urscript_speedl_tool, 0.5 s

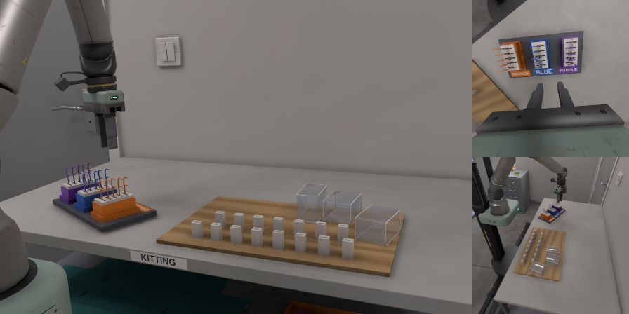R -304 211 1082, 2 100 -1, -66 2 75, 29. Base. Camera 359, -1 23 97, 100 5 0

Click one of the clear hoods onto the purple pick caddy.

speedl(in_tool([0.000, 0.000, 0.000, 0.00, 0.00, 0.00]), a=5)
rq_move(189)
set_base([0.003, -0.168, -0.002])
